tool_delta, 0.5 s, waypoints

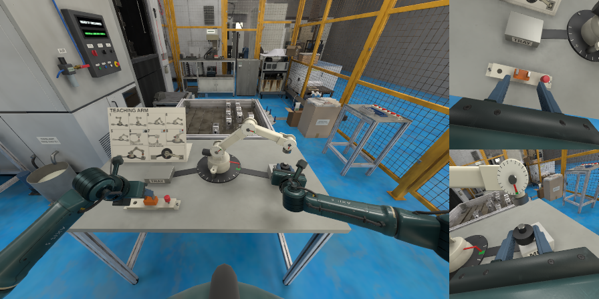R 249 441 477, 22 27 94, 97 4 -24, 37. L -300 454 354, 2 85 53, 100 -2 -1, 56. Base. Head 0 36. Camera 570, 0 59 81, 100 0 0

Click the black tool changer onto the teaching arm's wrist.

R516506564498501496464 L498498508501500499500
